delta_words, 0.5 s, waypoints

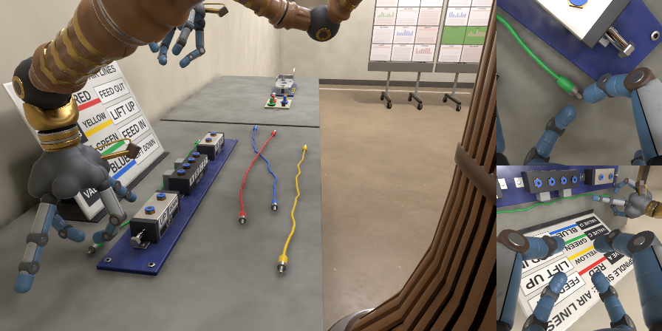R -203 105 1026, -22 76 -61, -78 -51 -36, 60, tips 0 -40 179, 40 0 179, 0 40 179, -40 0 179. L -286 384 586, 11 99 -3, 96 -11 -26, 21, tips 0 20 163, 145 0 158, 0 -20 163, -146 0 158. Base. Camera 414, 0 38 93, 100 0 0

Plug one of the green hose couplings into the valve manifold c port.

R left 1 open 1t500500500i500500500m500500500r500500500 L down 24 tipaway 0 open 1t500500500i501500499m500500499r500500500 B501500500
